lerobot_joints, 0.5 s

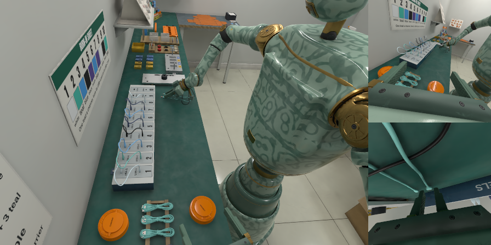R joints 53 77 -103 97 -9 -42 -44, 428 -521 25, 72 -24 -65, 32 95 0, 23. L joints 3 52 4 94 157 -92 123, 409 312 227, 22 -95 -21, -97 -23 -1, 110. Torso joints 381. Base. Camera 532 495 717, -17 -73 -66, -99 15 9
{"right_j1.pos": 53.1, "right_j2.pos": 77.3, "right_j3.pos": -103.3, "right_j4.pos": 97.2, "right_j5.pos": -9.3, "right_j6.pos": -42.3, "right_j7.pos": -44.3, "right_grip.pos": 21, "left_j1.pos": 2.7, "left_j2.pos": 52.2, "left_j3.pos": 4.3, "left_j4.pos": 93.9, "left_j5.pos": 157.0, "left_j6.pos": -92.3, "left_j7.pos": 123.3, "left_grip.pos": 100, "t1.pos": 381.2, "forward.pos": 0.0, "left.pos": 0.0, "turn_left.pos": 0.0}

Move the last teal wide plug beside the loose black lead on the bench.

{"right_j1.pos": 52.5, "right_j2.pos": 75.3, "right_j3.pos": -103.0, "right_j4.pos": 94.0, "right_j5.pos": -10.4, "right_j6.pos": -41.1, "right_j7.pos": -43.3, "right_grip.pos": 21, "left_j1.pos": 2.7, "left_j2.pos": 52.2, "left_j3.pos": 4.3, "left_j4.pos": 94.0, "left_j5.pos": 157.0, "left_j6.pos": -92.4, "left_j7.pos": 123.3, "left_grip.pos": 100, "t1.pos": 381.2, "forward.pos": 0.0, "left.pos": 0.0, "turn_left.pos": 0.0}
